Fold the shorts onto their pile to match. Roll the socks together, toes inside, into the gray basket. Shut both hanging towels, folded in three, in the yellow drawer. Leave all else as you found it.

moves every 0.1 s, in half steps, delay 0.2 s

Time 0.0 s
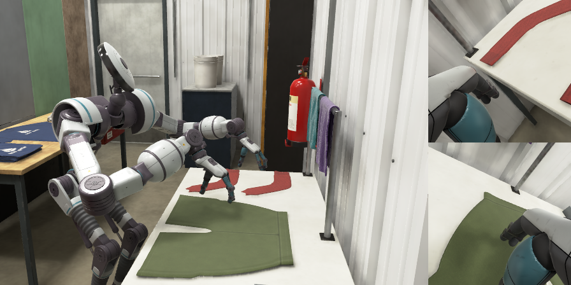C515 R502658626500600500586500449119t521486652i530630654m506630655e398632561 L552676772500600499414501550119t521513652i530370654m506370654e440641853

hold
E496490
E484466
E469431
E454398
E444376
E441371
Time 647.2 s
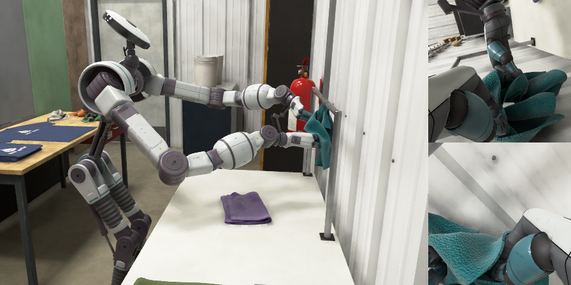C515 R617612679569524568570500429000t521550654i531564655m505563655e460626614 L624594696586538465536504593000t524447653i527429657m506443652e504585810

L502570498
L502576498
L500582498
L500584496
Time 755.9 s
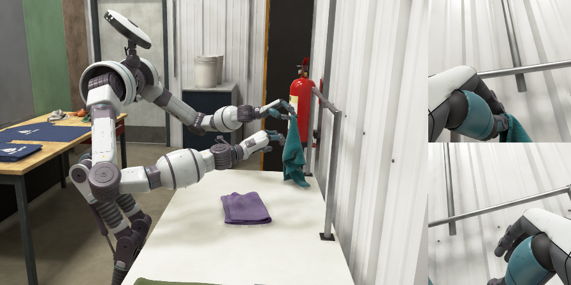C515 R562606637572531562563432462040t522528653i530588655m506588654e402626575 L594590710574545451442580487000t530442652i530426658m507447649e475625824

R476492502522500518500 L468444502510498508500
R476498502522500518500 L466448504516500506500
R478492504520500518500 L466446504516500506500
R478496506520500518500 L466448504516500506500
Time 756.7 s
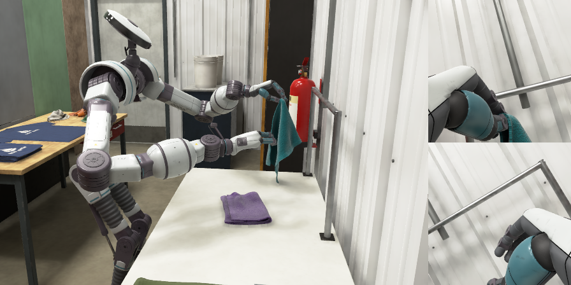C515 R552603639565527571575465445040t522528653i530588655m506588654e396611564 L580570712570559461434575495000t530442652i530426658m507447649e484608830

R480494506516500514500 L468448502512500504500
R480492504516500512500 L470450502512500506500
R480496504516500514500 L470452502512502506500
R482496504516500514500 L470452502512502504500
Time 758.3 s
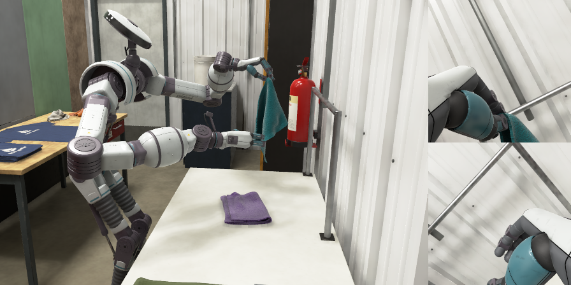C515 R542601642559521578580500440040t522528653i530588655m506588654e391597557 L564546713565571474429569511000t530442652i530426658m507447649e495583831

R500498500
hold
hold
hold
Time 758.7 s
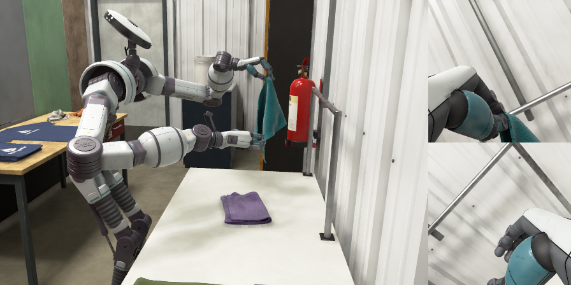C515 R542601642559521578580500440040t522528653i530588655m506588654e391597556 L564545713565571474429569511000t530442652i530426658m507447649e495583831

hold
hold
hold
hold
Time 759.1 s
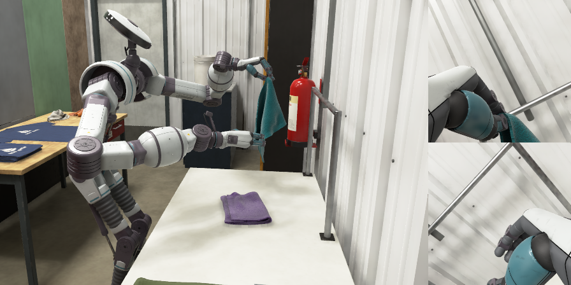C515 R542601642559521578580500440040t522528653i530588655m506588654e391597556 L564545713565571474429569511000t530442652i530426658m507447649e495583831

hold
hold
hold
hold
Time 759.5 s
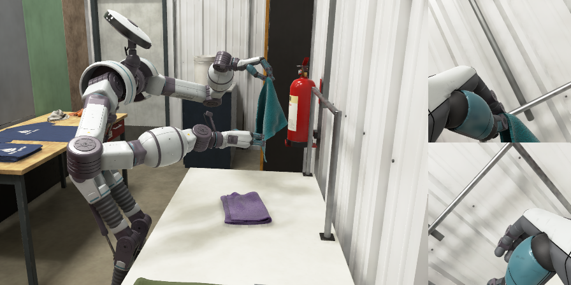C515 R542601642559521578580500440040t522528653i530588655m506588654e391597556 L564545713565571474429569511000t530442652i530426658m507447649e495583831

hold
hold
hold
hold
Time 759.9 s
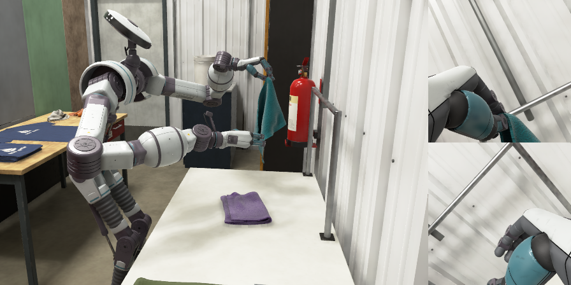C515 R542601642559521578580500440040t522528653i530588655m506588654e391597556 L564545713565571474429569511000t530442652i530426658m507447649e495583831

hold
hold
hold
hold
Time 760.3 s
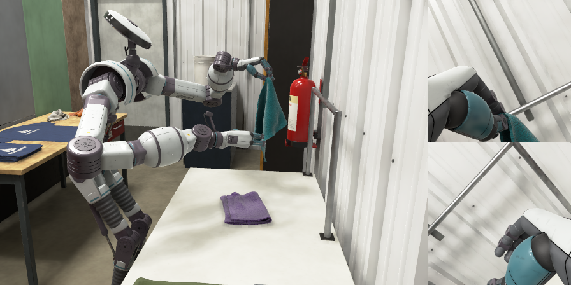C515 R542601642559521578580500440040t522528653i530588655m506588654e391597556 L564545713565571474429569511000t530442652i530426658m507447649e495583831

hold
hold
hold
hold
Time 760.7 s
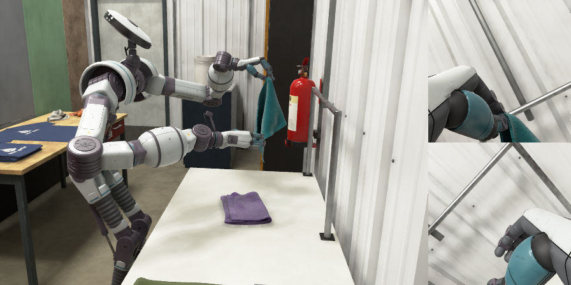C515 R542601642559521578580500440040t522528653i530588655m506588654e391597556 L564545713565571474429569511000t530442652i530426658m507447649e495583831

hold
hold
hold
hold
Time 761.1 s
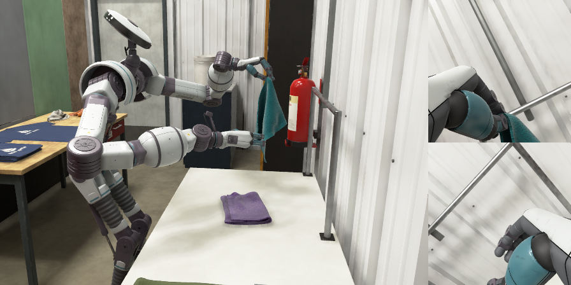C515 R542601642559521578580500440040t522528653i530588655m506588654e391597556 L564545713565571474429569511000t530442652i530426658m507447649e495583831

hold
hold
hold
hold
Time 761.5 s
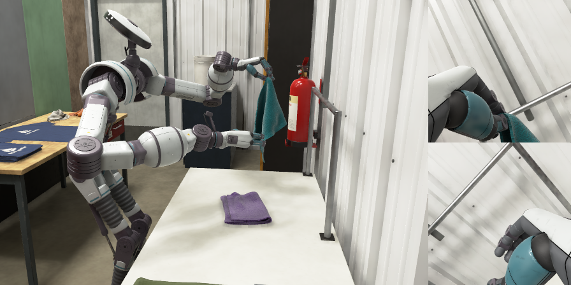C515 R542601642559521578580500440040t522528653i530588655m506588654e391597556 L564545713565571474429569511000t530442652i530426658m507447649e495583831

hold
hold
hold
hold
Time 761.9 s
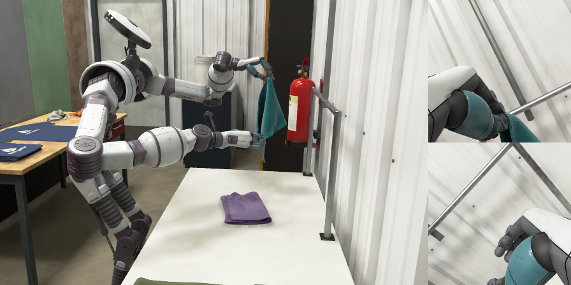C515 R542601642559521578580500440040t522528653i530588655m506588654e391597556 L564545713565571474429569511000t530442652i530426658m507447649e495583831

hold
hold
hold
hold
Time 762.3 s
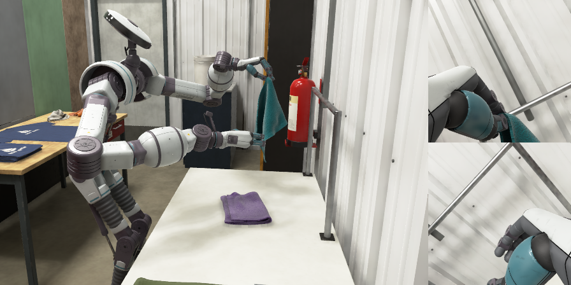C515 R542601642559521578580500440040t522528653i530588655m506588654e391597556 L564545713565571474429569511000t530442652i530426658m507447649e495583831

hold
hold
hold
hold
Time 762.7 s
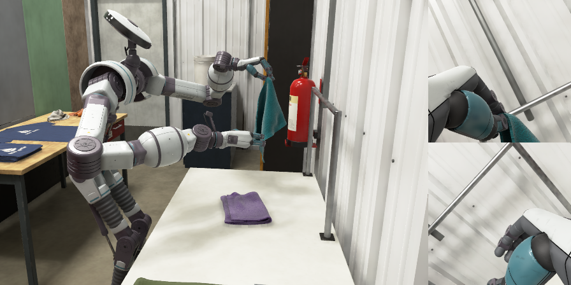C515 R542601642559521578580500440040t522528653i530588655m506588654e391597556 L564545713565571474429569511000t530442652i530426658m507447649e495583831

hold
hold
hold
hold
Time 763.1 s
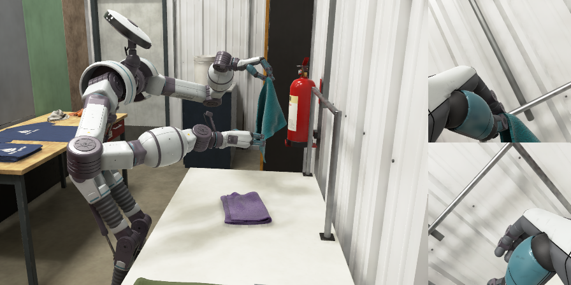C515 R542601642559521578580500440040t522528653i530588655m506588654e391597556 L564545713565571474429569511000t530442652i530426658m507447649e495583831

hold
hold
hold
hold
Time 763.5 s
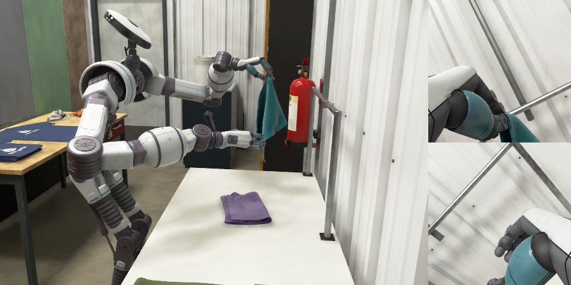C515 R542601642559521578580500440040t522528653i530588655m506588654e391597556 L564545713565571474429569511000t530442652i530426658m507447649e495583831

hold
hold
hold
hold
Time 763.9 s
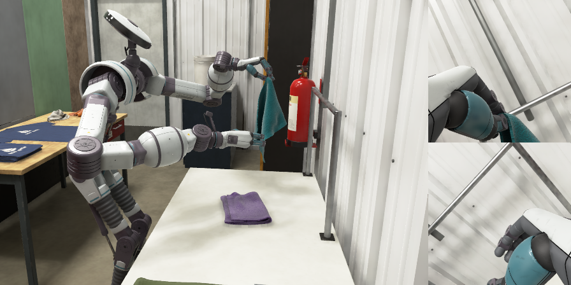C515 R542601642559521578580500440040t522528653i530588655m506588654e391597556 L564545713565571474429569511000t530442652i530426658m507447649e495583831

hold
hold
hold
hold
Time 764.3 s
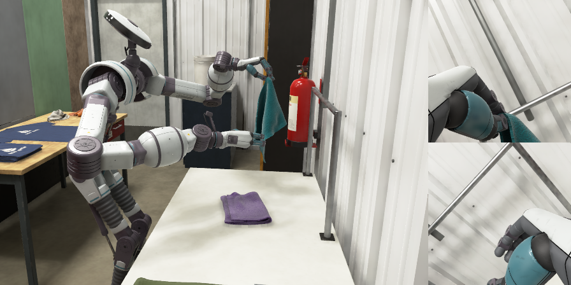C515 R542601642559521578580500440040t522528653i530588655m506588654e391597556 L564545713565571474429569511000t530442652i530426658m507447649e495583831

hold
hold
hold
hold
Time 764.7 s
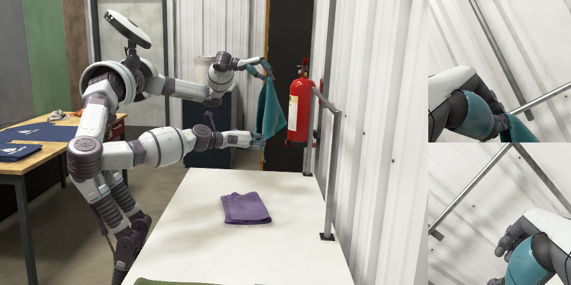C515 R542601642559521578580500440040t522528653i530588655m506588654e391597556 L564545713565571474429569511000t530442652i530426658m507447649e495583831

hold
hold
hold
hold
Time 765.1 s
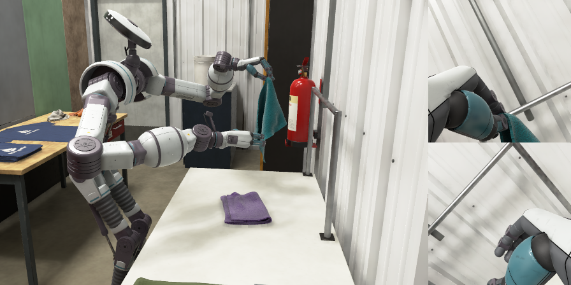C515 R542601642559521578580500440040t522528653i530588655m506588654e391597556 L564545713565571474429569511000t530442652i530426658m507447649e495583831

hold
hold
hold
hold
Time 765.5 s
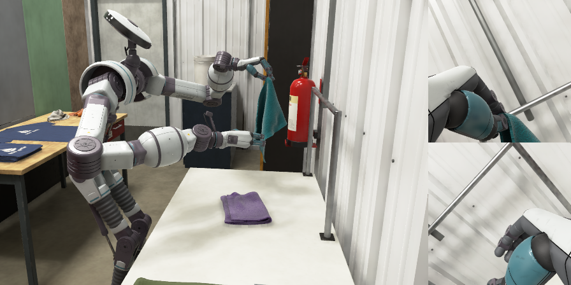C515 R542601642559521578580500440040t522528653i530588655m506588654e391597556 L564545713565571474429569511000t530442652i530426658m507447649e495583831

hold
hold
hold
hold
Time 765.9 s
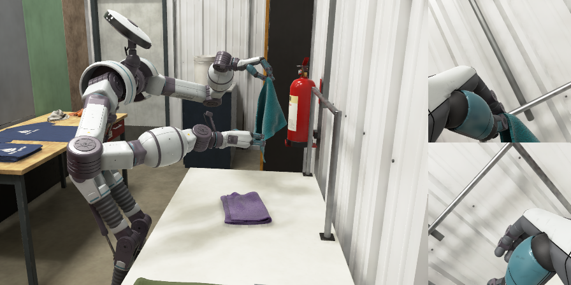C515 R542601642559521578580500440040t522528653i530588655m506588654e391597556 L564545713565571474429569511000t530442652i530426658m507447649e495583831

hold
hold
hold
hold
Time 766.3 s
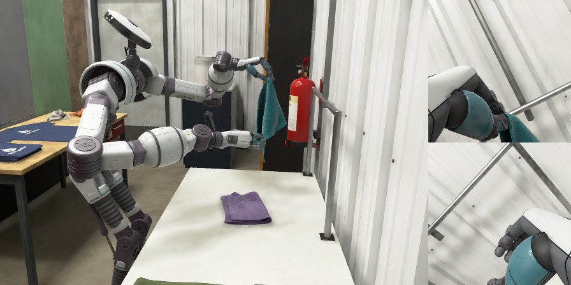C515 R542601642559521578580500440040t522528653i530588655m506588654e391597556 L564545713565571474429569511000t530442652i530426658m507447649e495583831

R502502508502498500500 L500494502
R502502516504496500500 L500488502
R504504522504496498500 L500484500
R504502522504496498500 L500482498
R504504524504494498500 L500480500500500498500
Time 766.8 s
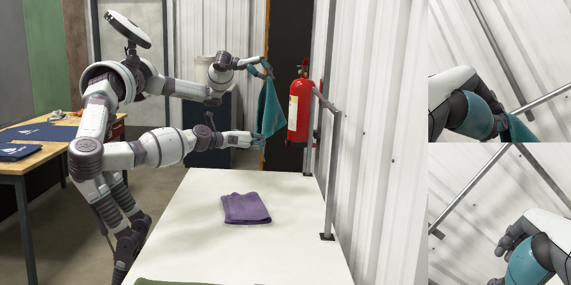C515 R542601643558520579581500441040t522528653i530588655m506588654e392598557 L564544713565571474429569511000t530442652i530426658m507447649e495583831

R504504526504494498500 L500478500
R504506532504492496500 L500478500
R506504536506492496500e518520512 L500474500500500498500
R506504536506492496500e520520512 L500472500
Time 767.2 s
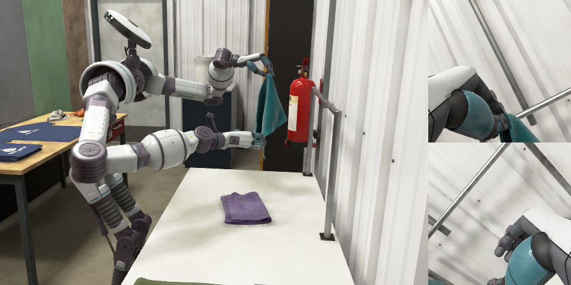C515 R543601648555517582583501444040t522528653i530588655m506588654e394602559 L564541713566571474429570511000t530442652i530426658m507447649e496581830

R506504538506492496500 L500472500498500498500
R505510540506492498500 L500472500e506482498
R508506538506492496500 L500470500
R506504538506490496500 L500468502500500498500
